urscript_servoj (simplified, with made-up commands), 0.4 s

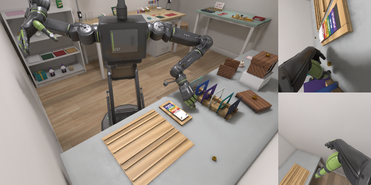R joints 66 112 -21 133 93 -72 109, 350 -366 409, 61 47 -64, 56 -83 -7, 96, tips 15 -12 123, 21 106 124, 4 106 125, -13 107 122, -28 104 102. L joints 47 74 -80 130 2 -73 39, 422 363 20, 26 65 -71, -92 38 1, 28, tips 15 -17 124, 15 -76 126, 6 -43 74, -10 -40 66, -21 -39 59. Torso joints 377. Base. Camera 1058 -84 683, -76 14 -63, 18 98 1
right: servoj([1.1571, 1.9469, -0.3694, 2.3197, 1.6287, -1.2647, 1.8987])
right: rq_move(0)
right: set_thumb([0.015, -0.012, 0.123])
right: set_index([0.021, 0.106, 0.124])
right: set_middle([0.004, 0.106, 0.125])
right: set_ring([-0.013, 0.107, 0.122])
right: set_little([-0.028, 0.104, 0.102])
left: servoj([0.8204, 1.2831, -1.3957, 2.2664, 0.0424, -1.2777, 0.6761])
left: rq_move(180)
left: set_thumb([0.015, -0.017, 0.124])
left: set_index([0.015, -0.076, 0.126])
left: set_middle([0.006, -0.043, 0.074])
left: set_ring([-0.010, -0.040, 0.066])
left: set_little([-0.021, -0.039, 0.059])
set_torso([0.377])
set_base([0.000, 0.000, 0.0000])

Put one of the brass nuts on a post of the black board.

left: servoj([0.8042, 1.2726, -1.4024, 2.2509, 0.0195, -1.2705, 0.6894])
left: rq_move(218)
left: set_thumb([0.016, -0.024, 0.124])
left: set_index([0.016, -0.064, 0.125])
set_base([0.000, 0.000, -0.0002])
